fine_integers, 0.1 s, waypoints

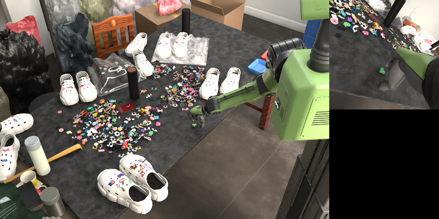R 300 -535 26, 0 0 -100, 58 -82 0, 18, tips 17 24 106, 17 70 108, 6 43 74, -10 40 66. Camera 497 752 1301, -2 -74 -67, -100 5 -3
29957,-53515,2584,29929,9517,10,1828,1709,2358,10617,1709,7031,10810,596,4341,7442,-994,4009,6598

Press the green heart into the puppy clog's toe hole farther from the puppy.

30412,-54239,2304,29923,9584,11,1839,1715,2351,10618,1705,7044,10815,593,4345,7503,-918,4006,6613
